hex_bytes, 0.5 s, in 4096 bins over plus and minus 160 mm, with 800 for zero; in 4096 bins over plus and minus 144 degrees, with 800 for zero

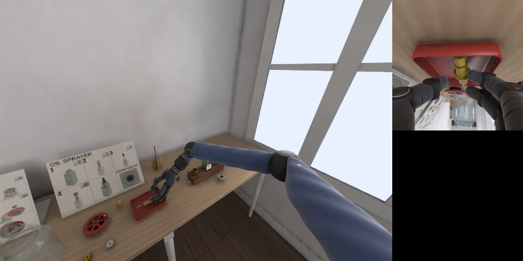R -247 664 514, -67 64 -37, 49 0 -87, 31, tips 0 -28 176, 15 26 178, -15 26 178. Base. Camera 716, 0 44 90, 100 0 0

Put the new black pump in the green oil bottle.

55D7D633C7EA8C47E4BD08007E580080081980080081A800800800800
